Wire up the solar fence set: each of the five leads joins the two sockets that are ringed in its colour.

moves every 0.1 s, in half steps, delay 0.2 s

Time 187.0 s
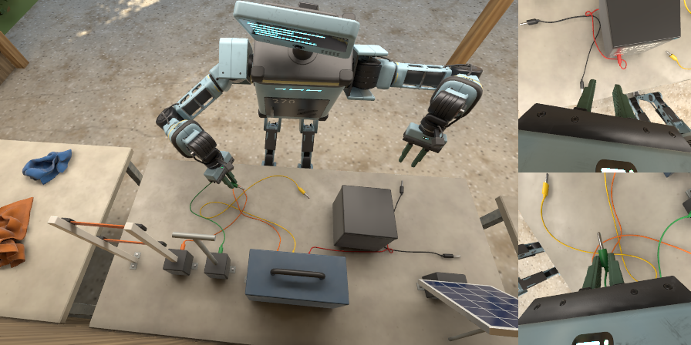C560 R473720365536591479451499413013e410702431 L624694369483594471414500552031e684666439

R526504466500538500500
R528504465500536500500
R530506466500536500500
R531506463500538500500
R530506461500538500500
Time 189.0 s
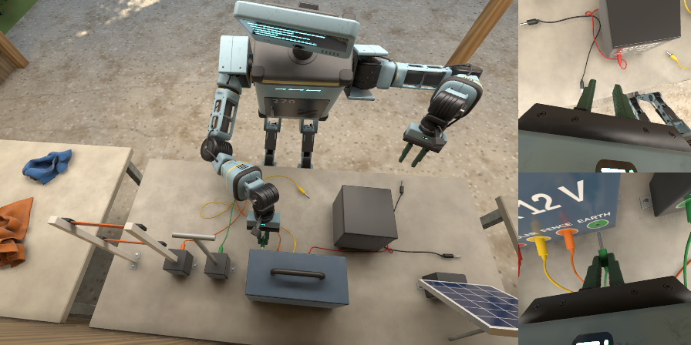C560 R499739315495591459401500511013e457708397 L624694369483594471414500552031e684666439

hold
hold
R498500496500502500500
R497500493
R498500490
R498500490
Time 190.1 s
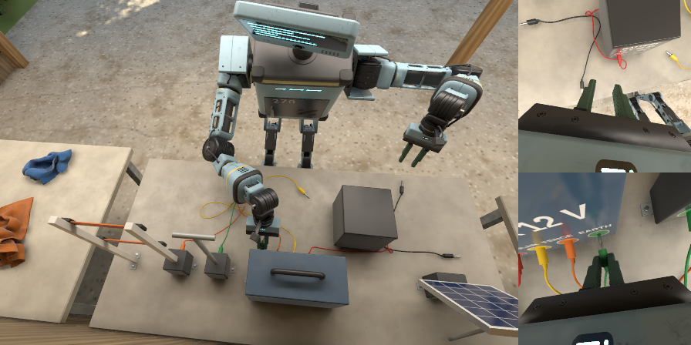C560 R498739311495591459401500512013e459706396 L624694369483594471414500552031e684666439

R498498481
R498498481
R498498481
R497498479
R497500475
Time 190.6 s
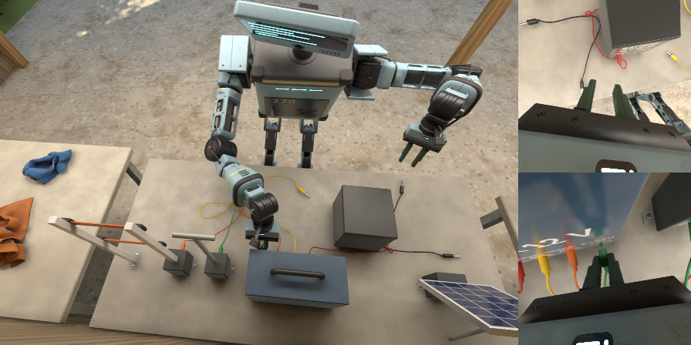C560 R498739307495591460401500512013e462704394 L624694369483594471414500552031e684666439

R496500469
R495498467
R496498473
R496498469
R495498467
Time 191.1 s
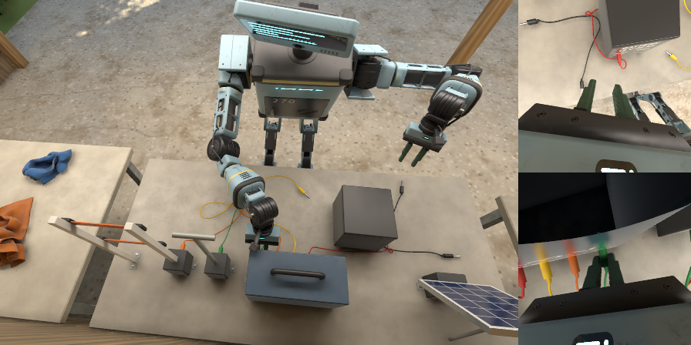C560 R498739304495592461401499512013e465701393 L624694369483594471414500552031e684666439

R494498469
R497498479
R498498490
R498498496
R500498500
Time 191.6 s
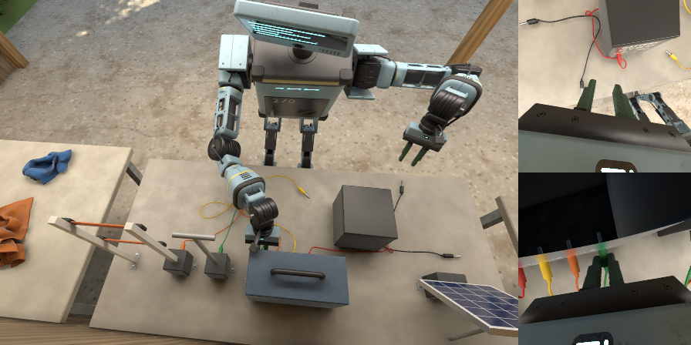C560 R498739304495592462401499512013e465700392 L624694369483594471414500552031e684666439

hold
R500496500
Re491498500
hold
hold
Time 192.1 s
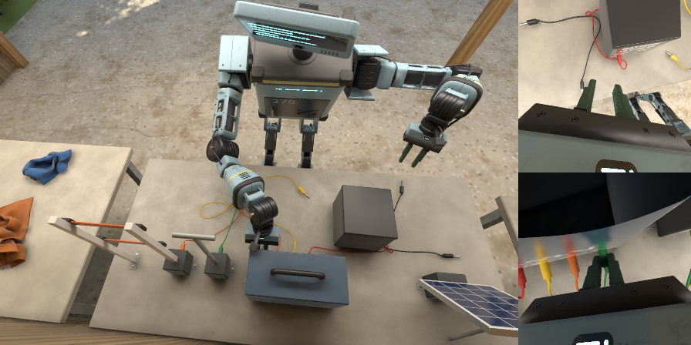C560 R498739304495591460401500512013e464702393 L624694368483594471414500552031e684666439

hold
R501496502496502502518 L503502501500508500500
R499494503 L506506499500518500500
R501476511497500499500 L511512499498528501500
R498460523 L511516499498534501500
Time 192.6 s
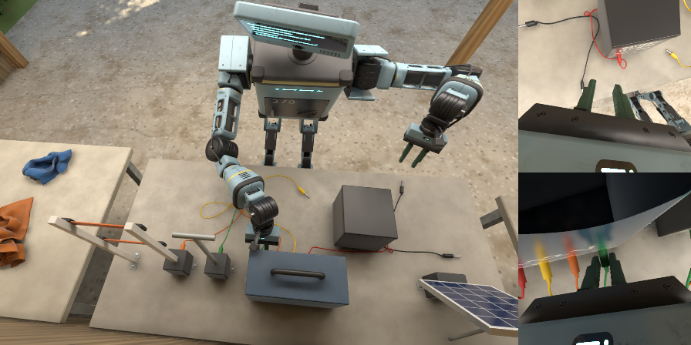C560 R498739304495591460401500512017e463701393 L625694368482594472416500554031e684667439

R483448544500496500500 L510516498500536500500
R468446562501494502500 L510516498499538498500
R454452571503492501500 L510516498497538499500
R448458576504490498500 L511516499498536501500
R446462577504488498500 L511518499500536500500
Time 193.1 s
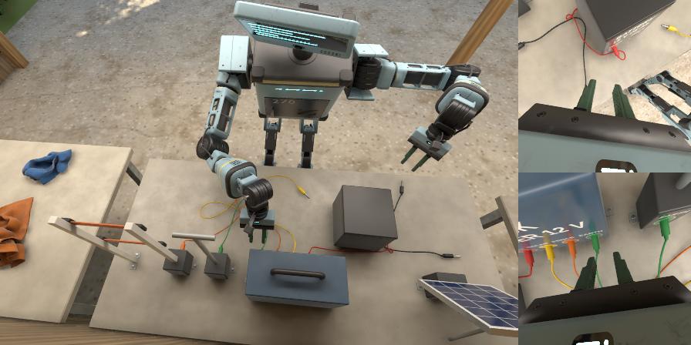C560 R493726315496591458400499509031e454702396 L628699368473594479440500580031e684668441

R443466576503488501500e426498540 L510518498500538500500
R442466574503488501500e419482543 L510516498500538500500
R441466577504488500500e409462546 L510516498498536501500
R441468577504488500500e410458552 L511518499498536501500
R441470577504488500500e416456560 L511518499499538498500
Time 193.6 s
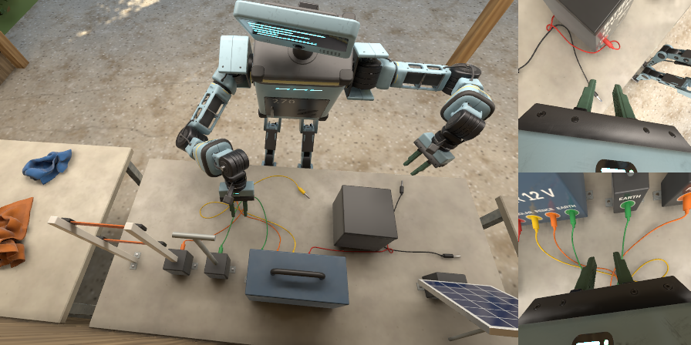C560 R478716336501591459400500498031e433703406 L630703368466594490471499596031e684668440

R441468577504486500500e423456566 L510516498499538498500
R441468577504486500500e432464570 L510518498500536500500
R441470577504488500500 L511518499500536500500
R441468577504488500500 L511516499498538501500
R439470578504486500500 L509518500500538500500
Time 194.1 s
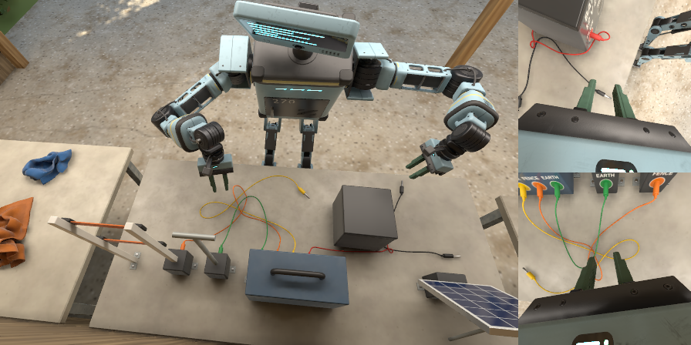C560 R462707357505592462401499486031e411692423 L633708367464593503506499600031e683668437

R439470576504486498500 L509518500500536500500
R440470575502488499500 L508518498500536500500
R442470574503488501500 L511518499499536498500
R450474566503490501500 L511518499499538498500
R458480556503492501500 L511518499500538500500
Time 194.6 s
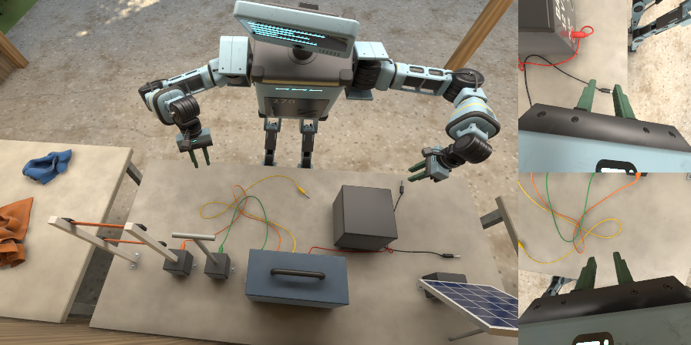C560 R447699376509593465403500476031e397682447 L636713367466593514538500593031e682667432

R470488539503494501500 L510518498500536500500
R481492525502494499500 L510518498500536500500
R488498512 L508518498500538500500e494492478
L508518498500538500500
L510516498499536498500
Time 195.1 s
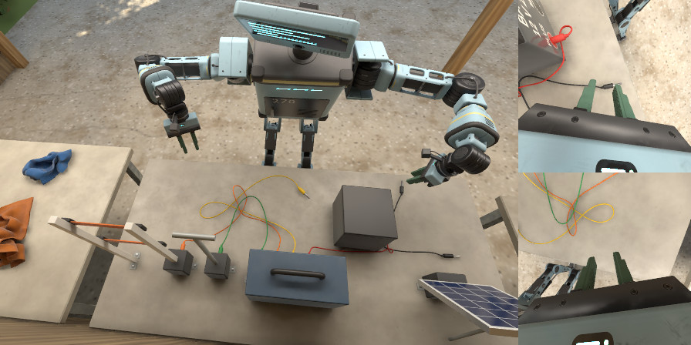C560 R436694389511594467405500468031e393668470 L639718367474593526570500571031e680667426

L509518500500536500500
L509518500500536500500
L509518500500538500500
L507520501500538500500
L509520500499536498500
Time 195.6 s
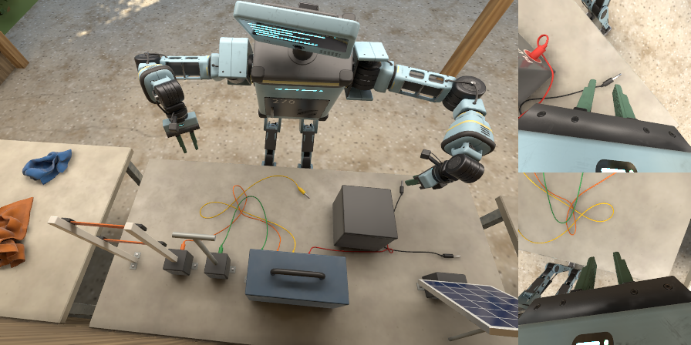C560 R436694389511594467405500468031e393667471 L641723367484593534591500542031e678667421

L507518501499536498500
L507518501500538500500
L507518501500538500500
L507520501500536500500
L506520504500536500500
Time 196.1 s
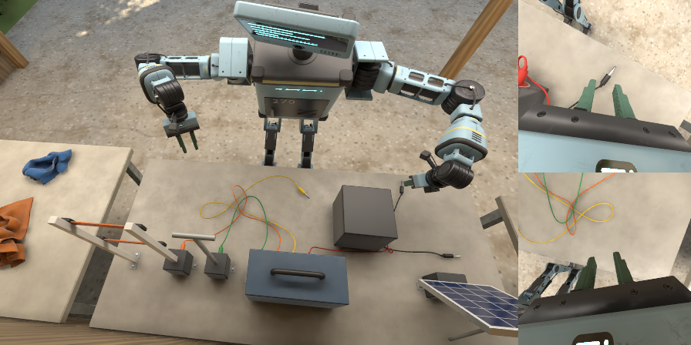C560 R436694389511594467405500468031e393667471 L643728367496593537599500511031e676668417

L504518505500536500500
L504516503501532497500e497496495
L504514503501526497500
L503510501500518500500
L501506502500512500500
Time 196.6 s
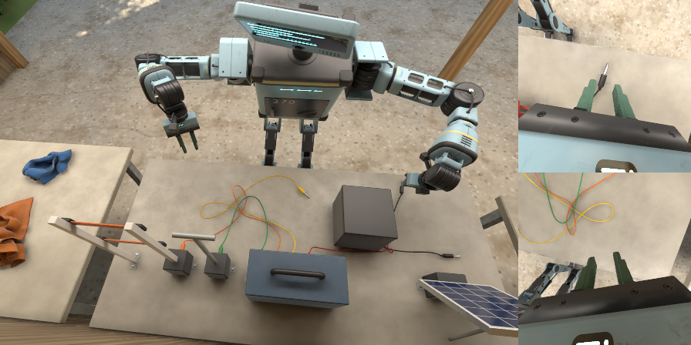C560 R436695389511594468405500468031e393667471 L645733368510592537597500475031e675668415

L500504500500506500500
hold
hold
L500500500500500500500
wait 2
L497520504
L496540506
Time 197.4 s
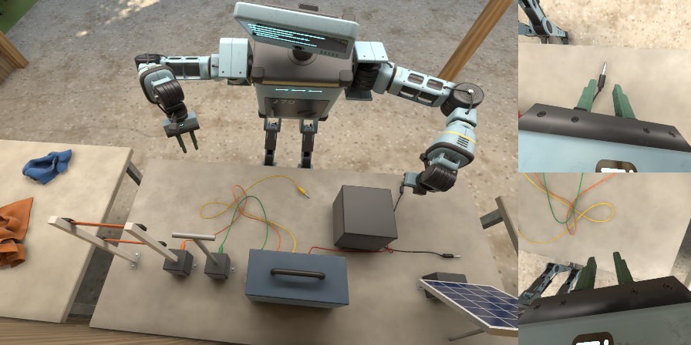C560 R436694389511594467405500468031e393667471 L645734368513592536594500467031e675669414

L498552505
L497554504
L499544503
L501528502
L500514500
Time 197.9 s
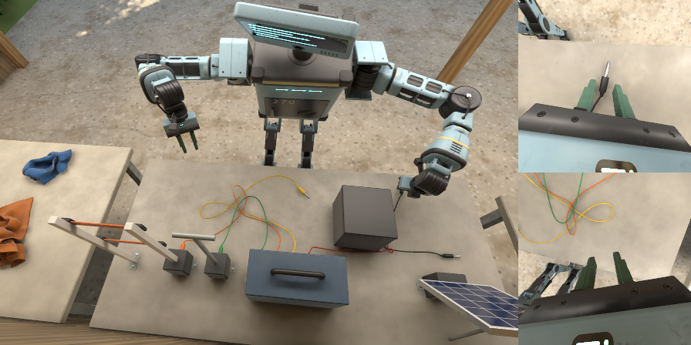C560 R436694389511594468405500468031e393667471 L644745369513592537594500467031e674671413

L499506498
hold
hold
L500504500498500501469
hold
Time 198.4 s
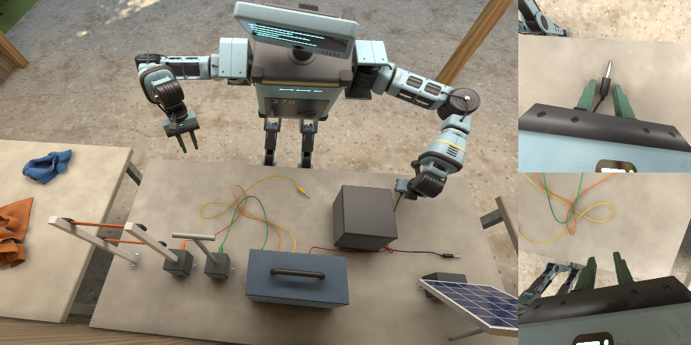C560 R436694390511594467405500468031e393667471 L644748369513592537594500467031e674673413

hold
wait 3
L500502500
L500492500
L500474500
L500442500e503480507
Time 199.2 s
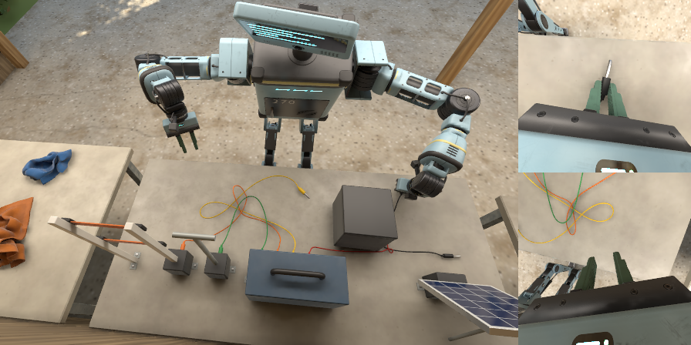C560 R436694390511594467405500468031e393667471 L644748369512593536594500467013e674673413

L501422502e504474509
L499444503
L499480503
hold
hold
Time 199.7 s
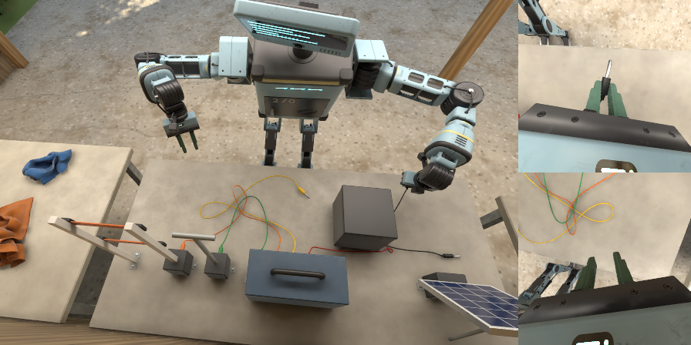C560 R436694390511594468405500468031e393666471 L644735369512593536594500467013e675668416

hold
L496496500500490500500
L487492502500480500500
L480492505500470500500
L474494506500462500500
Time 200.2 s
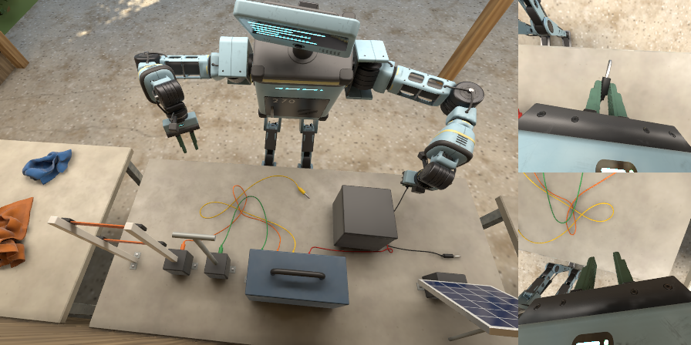C560 R436694389511594467405500468031e393666471 L644734369511593536595500470013e675668416

L471494505501458502500
L471494505501456502500
L471496505500458500500
L469496506500458500500
L469496506500458500500
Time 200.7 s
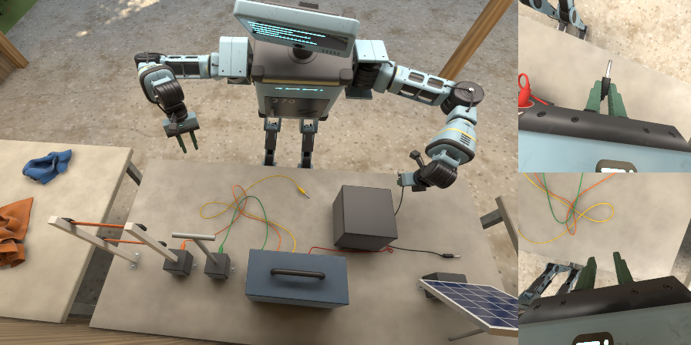C560 R436694389511594467405500468031e393666471 L637732371498593538600500505013e676669417

L472496507501458502500
L471498505501458502500
L471498505500458500500
L469496506500458500500
L469496506500458500500
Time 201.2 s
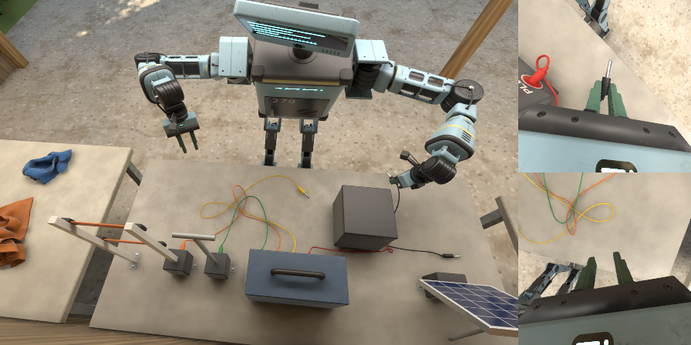C560 R436694389511594467405500468031e393666471 L629732372484593534590500544013e677669419

L471498505500458500500
L471498505501458502500
L471498505501458502500
L471498505500458500500
L471498505500458500500
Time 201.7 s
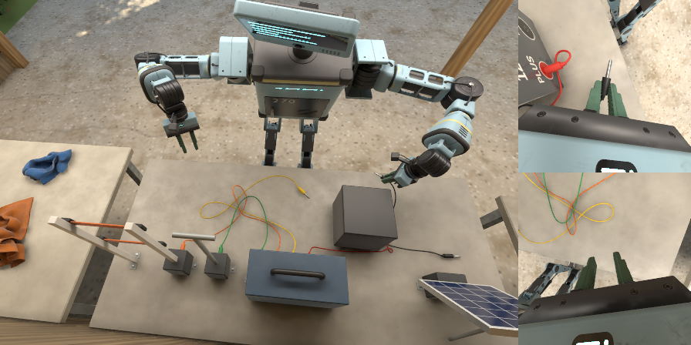C560 R436694389511594467405500468031e393666471 L620731374472593525566500576013e679670424

L471498505500458500500
L470498503500458500500
L470500503500458500500
L470500503501458502500
L470500503501458502500
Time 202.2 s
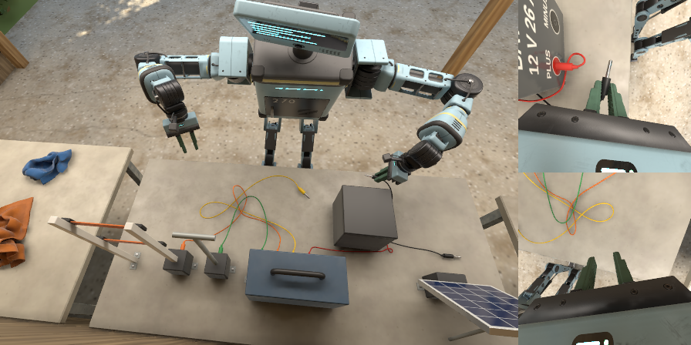C560 R436694389511594467405500468031e393666471 L612730375465593511531500595013e681670428

L470500503500458500500
L470500503500458500500
L470500503500458500500e500496496
L470500503500458500500e498492490
L471500500500458500500
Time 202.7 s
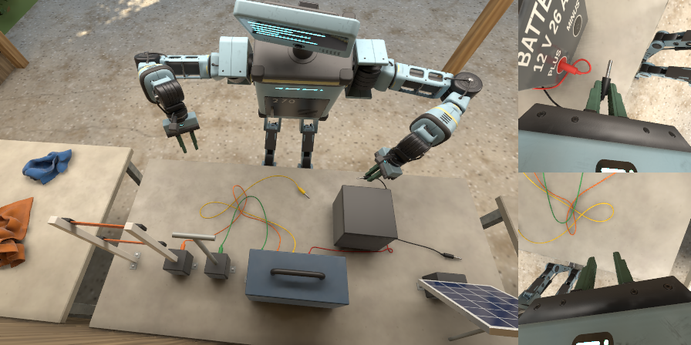C560 R436694389511594468405500468031e393666471 L604730376463593497491500600013e681670430

L471502500503458501500
L471504500503456501500
L470506501500456500500
L471506499500458500500
L472506498500458500500
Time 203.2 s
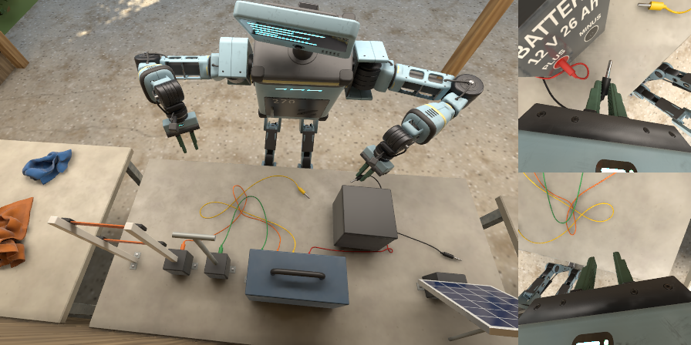C560 R436694389511594467405500468031e393667471 L596731376468593483452500588013e680669425

L473508495500458500500
L472510493501458502500
L473512491503456501500e467500445
L477514489502456499500e464500444
L482516484500458500500e463504449
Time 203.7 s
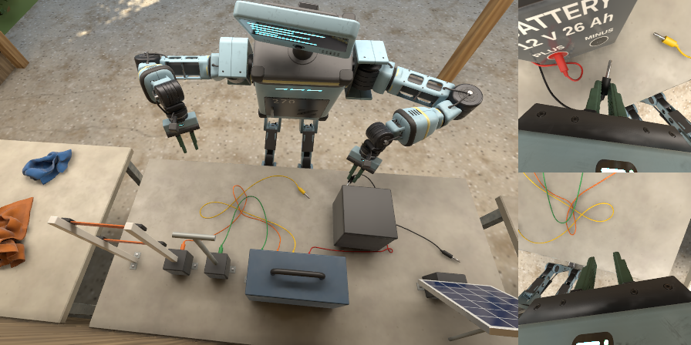C560 R436694389511594468405500468031e393667471 L588733375477593471422500562013e674670413

L486520485500458500500
L491518486500462500500
L494514487500470500500
L498510490500478500500
L499508494500486500500
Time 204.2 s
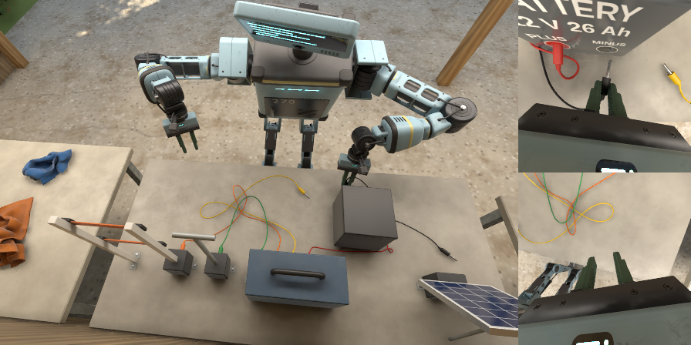C560 R436694389511594468405500468031e393667471 L584737371490593465404500528013e665672400

L500504496500492500500
L499500498
hold
hold
hold
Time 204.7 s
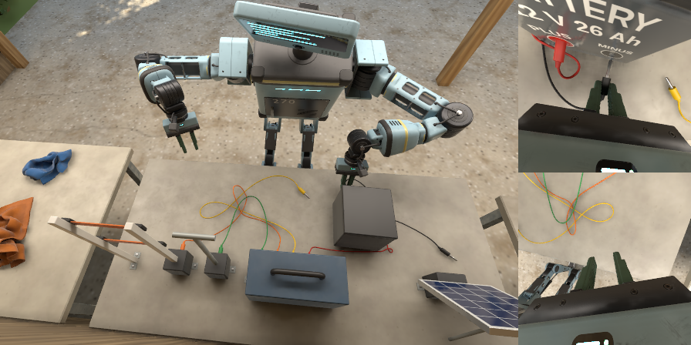C560 R436694389511594467405500468031e393667471 L583739370494593464401500515013e662673397

L500498496
L499496494503498501500
L498496492
L498498492
L498500492
L498500492
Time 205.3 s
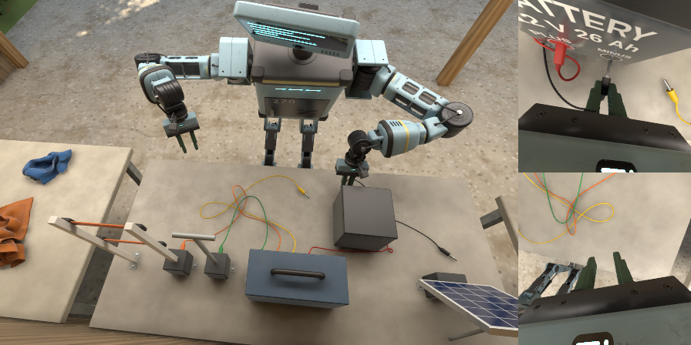C560 R436694389511594467405500468031e393667471 L583739369494594465401500515013e662673397

L498500487
L498500486
L496498482
L496498482
L496498482
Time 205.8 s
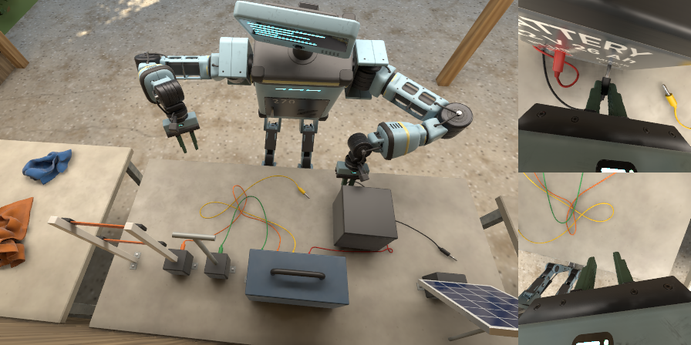C560 R436694389511594467405500468031e393667471 L583739366495594466401500515013e661673396

L497498479
L496498478
L494498474
L494498469
L493498466
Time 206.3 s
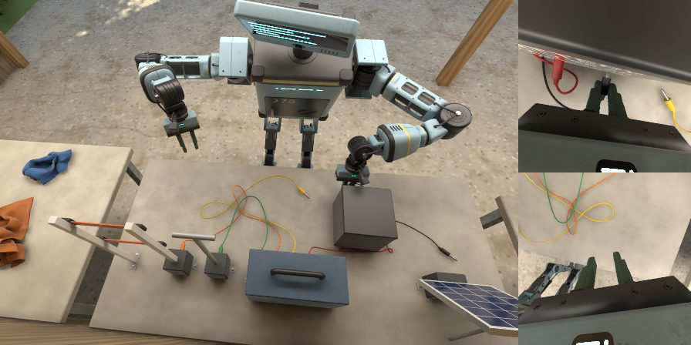C560 R436694390511594467405500468031e393667471 L582739362495594467401500515013e660673395

L493498466
L494498469e492490493
L493496468e493494494
L494496469e496500497
L495498480
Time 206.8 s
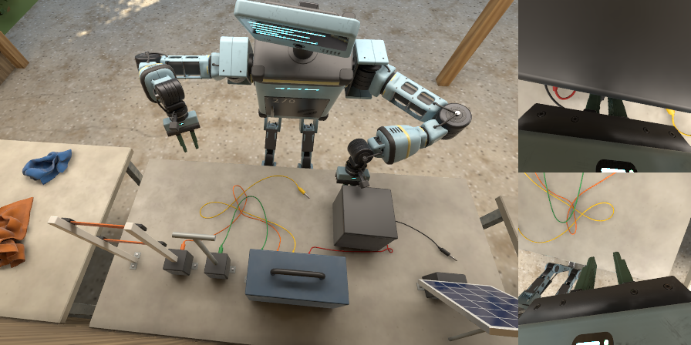C560 R436694390511594467405500468031e393667471 L582739360495595468401500515013e659672394

L498498490
L498498496
L498496501494500501500
hold
L496496502
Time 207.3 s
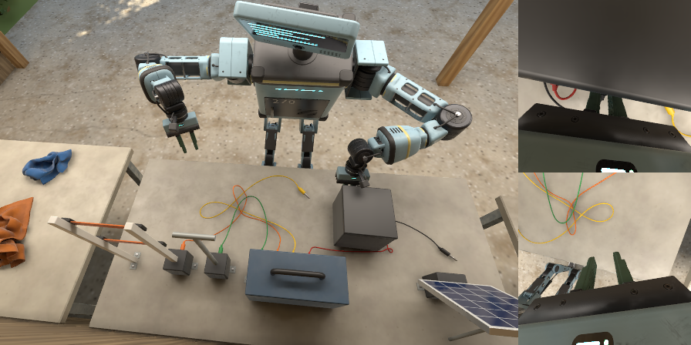C560 R436694389511594467405500468031e393667471 L582739360495594467401500515013e659672394

hold
hold
L499496503498500501518
hold
hold
L500500500
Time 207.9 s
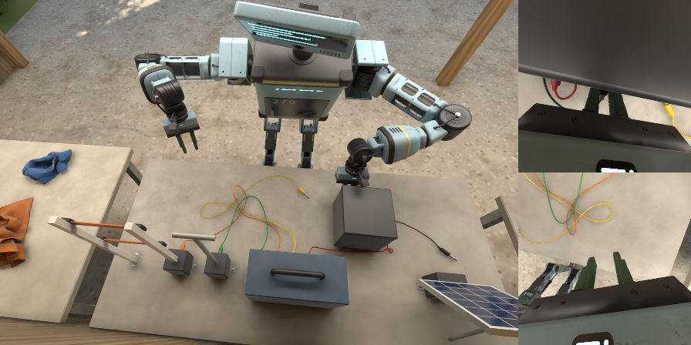C560 R436694389511594468405500468031e393667471 L582739360495594466401500515016e659672394

L502490504
L502468513
L523454520
L559456521500498500500
L586464517500492500500e569480580
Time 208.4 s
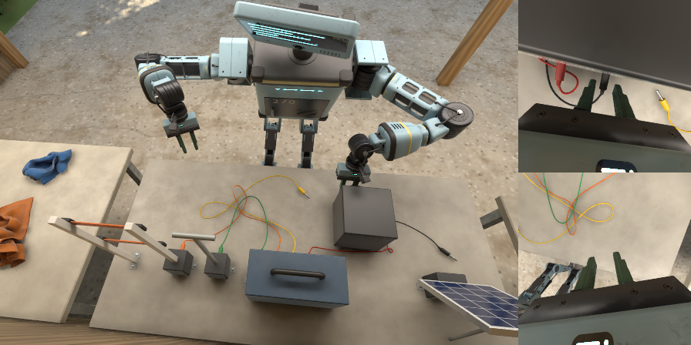C560 R436695389511594468405500468031e393667471 L582734362495594465401500515031e660671395

L599474508498488501500
L601482498498486501500
L600488488500484500500
L599492475500480500500
L598496464497478499500
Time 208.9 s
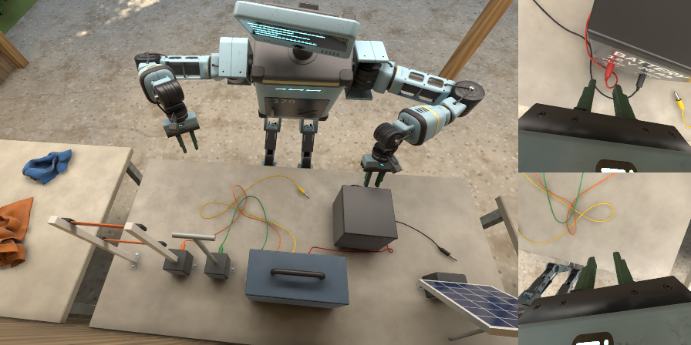C560 R436694389511594467405500468031e393667471 L607726364498593464400500505031e676668417

L593500453497478499500
L586502443497476499500
L579504434499474498500
L571506426499474498500
L563508419497472499500e486494460
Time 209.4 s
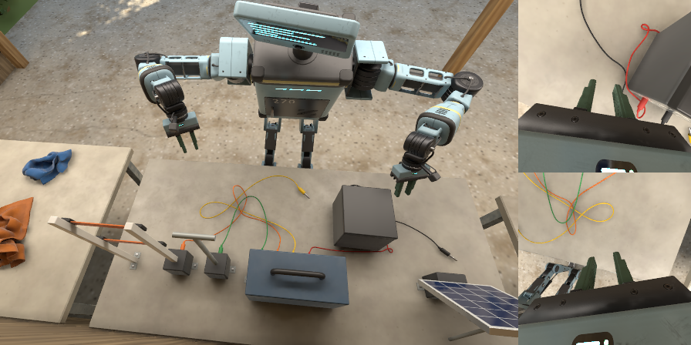C560 R436694390511594467405500468031e393667471 L632726352506593463401500484031e681669430

L557508415497470499500e482492453
L553508411497470499500e476492445
L548510411497470499500
L546506410497470499500
L546508410496468497500
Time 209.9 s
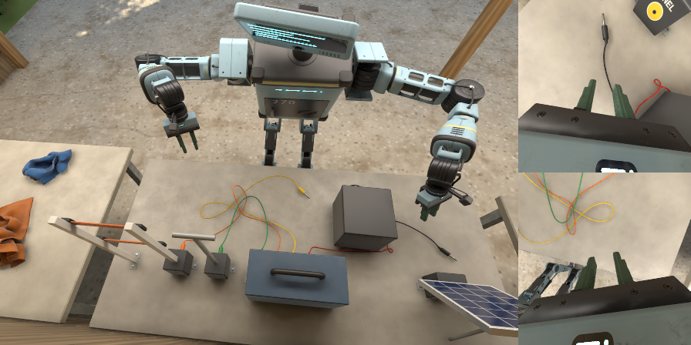C560 R436695390511594468405500468031e393668470 L647728332515592465408500461031e677668418

L545510419496470497500
L543512433497474499500
L535512452497478499500
L522516472497486499500
L512514488499492498500
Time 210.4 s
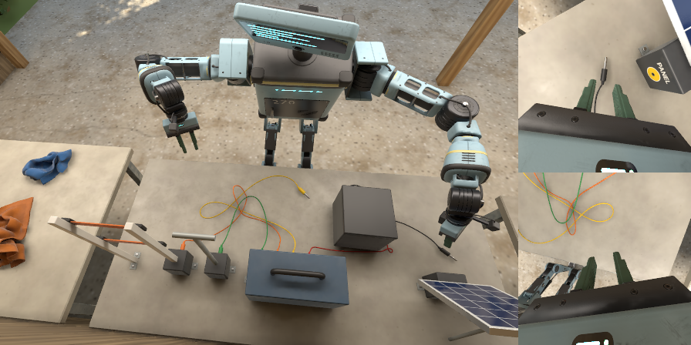C560 R436694389511594468405500468031e393668470 L661731308526592469424500435031e666669401

L506508495499496498500
hold
hold
hold
hold
L498522501
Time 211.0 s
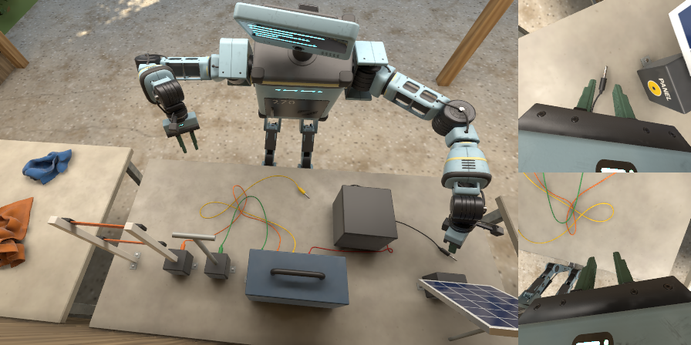C560 R436694389511594467405500468031e393668470 L664734305529591470428500431031e662671397

L497544499500502500500
L497558499
L499558498
L500548500499502498500
L500530500e494506496
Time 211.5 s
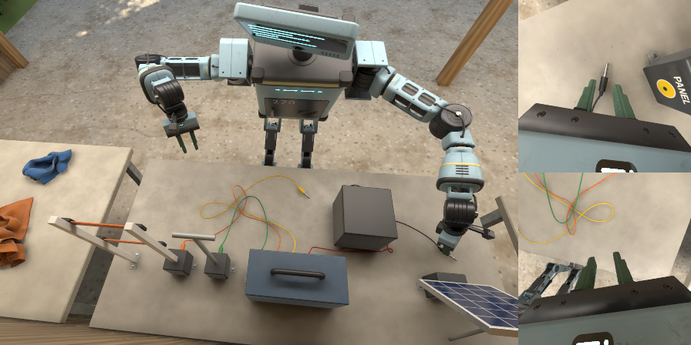C560 R436694389511594468405500468031e393668470 L663743305528591470427500431031e661674396

L500516500
hold
hold
hold
hold
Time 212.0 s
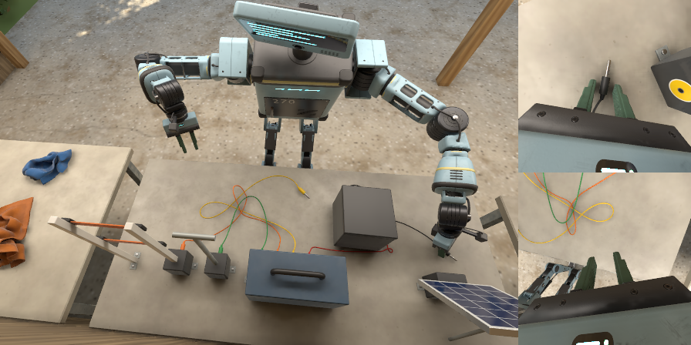C560 R436695390511594468405500468031e393667471 L663749305529591469426500432031e660676395

L501506502501500502468
hold
hold
hold
L496498495
L496486497
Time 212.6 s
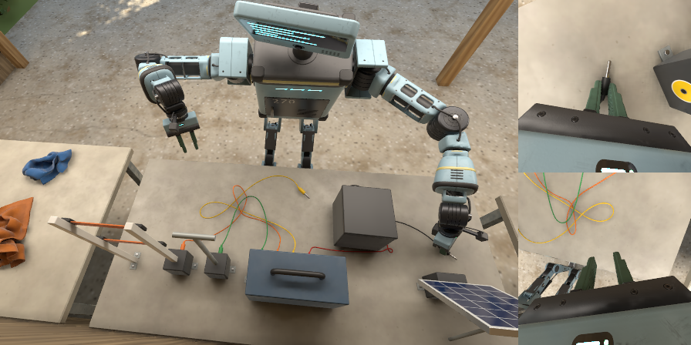C560 R436694390511594467405500468031e393667471 L664749306529591470427501432014e660676396

L497458499
L501426502
L501430502
L501464502
L499490498
